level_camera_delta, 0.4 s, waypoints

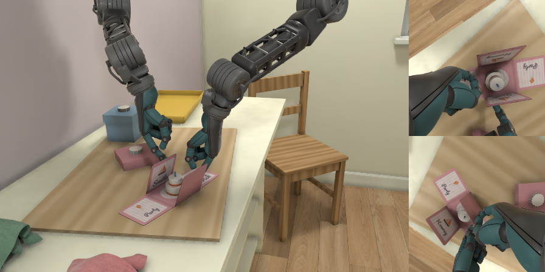R -69 322 781, 84 50 -20, -49 87 12, 0, tips 33 78 94, 29 109 122, 5 40 64, -10 38 59. L -72 376 797, -84 50 20, -48 -87 12, 0, tips 32 -78 94, 28 -108 122, 5 -40 64, -10 -38 58. Base. Camera 448, -1 38 93, 100 4 0

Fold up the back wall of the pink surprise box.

R508505492500500500500t499500500i500500499r500500500 L501503501501500500500t501500500i502489495m500500500r500500501 B500500500
